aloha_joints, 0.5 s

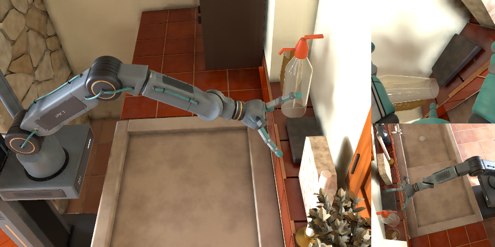R joints 1 51 69 -14 -11 -160, 913 -1 1141, 93 3 -37, -37 2 -93, 142, tips 0 -109 127, 96 55 129, -96 55 129. Torso joints 578. Camera 719 -828 2044, -10 68 -73, 99 3 -11
[0.015, 0.896, 1.201, -0.241, -0.183, -2.800, 1.00, 0.000, -0.109, 0.127, 0.096, 0.055, 0.129, -0.096, 0.055, 0.129, 0.578]

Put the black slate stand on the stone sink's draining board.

[0.024, 0.935, 1.247, -0.131, -0.434, -2.828, 1.00, 0.000, -0.109, 0.127, 0.096, 0.055, 0.129, -0.096, 0.055, 0.129, 0.578]
